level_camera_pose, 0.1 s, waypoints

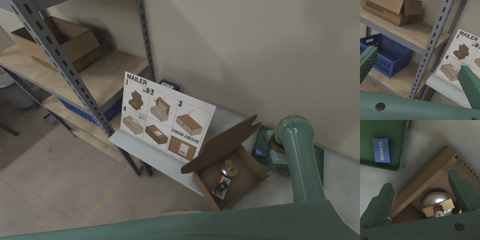R 326 577 236, 4 100 2, -7 2 -100, 73. L -506 367 44, 6 10 99, 100 -6 -5, 110. Base. Camera 694, 0 81 59, 100 0 0
R581644309504600502493502400073 L373592261506510599600494495110 B500500500

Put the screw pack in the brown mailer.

R587648319503600501484502401076
